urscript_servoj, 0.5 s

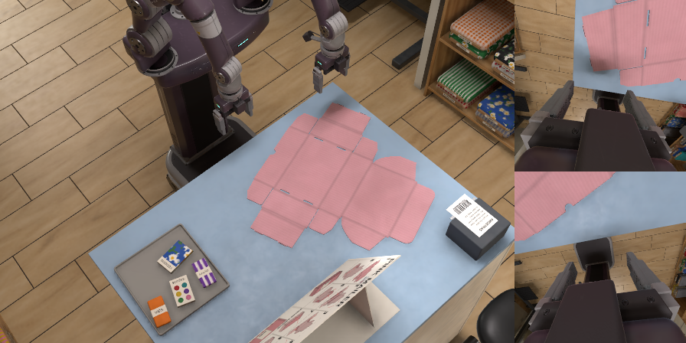R joints -16 13 26 122 0 19 16, 332 -111 115, 0 0 -100, 0 -100 0, 94. L joints 1 22 19 107 0 32 -1, 422 196 136, 0 0 -100, 0 -100 0, 94. Torso joints 724. Base. Camera 1339 -719 1584, -46 31 -83, 63 77 -7
servoj([-0.2765, 0.2267, 0.4519, 2.1368, -0.0010, 0.3262, 0.2770]) # right
rq_move(0) # right
servoj([0.0176, 0.3762, 0.3387, 1.8695, 0.0003, 0.5576, -0.0178]) # left
rq_move(0) # left
set_torso([0.724])
set_base([0.000, 0.000, 0.0000])

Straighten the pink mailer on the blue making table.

servoj([-0.2181, 0.3138, 0.4330, 2.0266, 0.1784, 0.3822, 0.2355]) # right
rq_move(109) # right
servoj([0.0258, 0.4825, 0.3116, 1.7443, 0.1228, 0.6048, 0.0564]) # left
rq_move(109) # left
set_base([0.001, 0.000, -0.0001])
